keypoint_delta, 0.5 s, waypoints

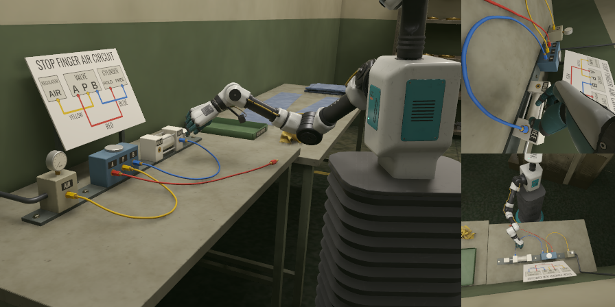R -136 451 1598, -49 75 44, -64 3 -76, 15, tips 15 26 124, 15 68 125, 6 43 74, -10 41 66, -21 39 60. Base. Camera 557, 1 31 95, 100 -3 0

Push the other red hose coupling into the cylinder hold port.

R570518456576492537564494570t500500500i500499500m500500500r500500500l500500500 B500500500
